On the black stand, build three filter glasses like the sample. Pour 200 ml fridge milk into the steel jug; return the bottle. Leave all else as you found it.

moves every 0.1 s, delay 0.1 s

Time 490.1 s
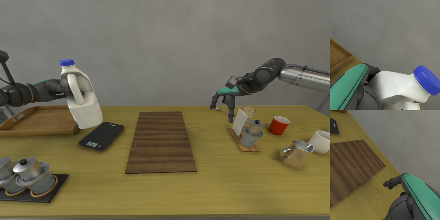C532 R561574360500600500466500594091t515493624i524598627m506600625r490540566l479539559e617530267 L421551367581530550554491417061t506495623i520420626m504418626r488415621l473412609e378548240 E500524

hold
hold
hold
B498498500
B491491500
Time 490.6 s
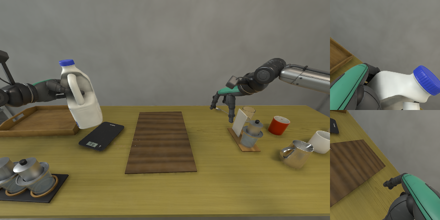C532 R561574360500600500466500594091t515493624i524598627m506600625r490540566l479539559e618530266 L421551367581530550554491417061t506495623i520420626m504418626r488415621l473412609e378548239 E500524

Lt508455492r500504499 B482482500
B474474500
B469469499
B467467499
R501499498 B468469499
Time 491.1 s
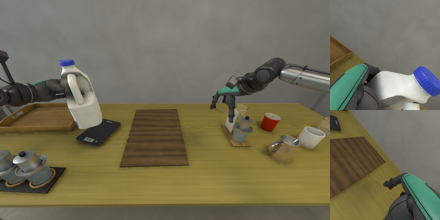C532 R561574360500600500466500594091t515493624i524598627m506600625r490540566l479539559e619530265 L421551367582530550554491416061t506495623i520420626m504418626r488415621l473411609e379548238 E500524

B474475500
B482482500
B491491500
B496497505
B496498516
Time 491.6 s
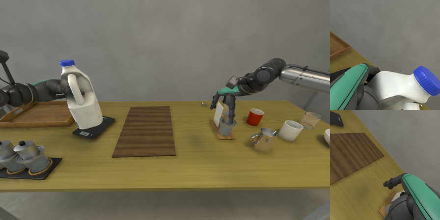C532 R561574360500600501466499594091t515493624i524598627m506600625r490540566l479539559e616530268 L420550367581530550554491417061t506495623i520420626m504418626r488415621l473411609e377548240 E500524

B493495532
B489492546
B485490557
B483488565
B483487571
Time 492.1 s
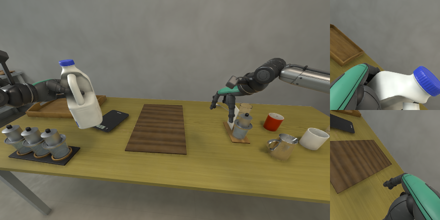C532 R561574360500600500466500594091t515493624i524598627m506600625r490540566l479539559e616530268 L421551367582530550554491417061t506495623i520420626m504418626r488415621l473411609e378548235 E500524

B483487574
B483488572
B484488567
B485489559
B488492549
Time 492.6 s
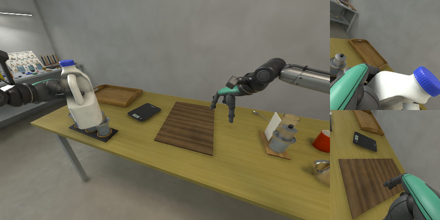C532 R561574360500600500466500594091t515493624i524598627m506600625r490540566l479539559e617530268 L421551367582530550554491416061t505495623i520420626m504418626r488415621l473411609e378548236 E500524

B491494536
L500498500499500500500 B495497521
B498499510
L501497500 B497500512
B493499524
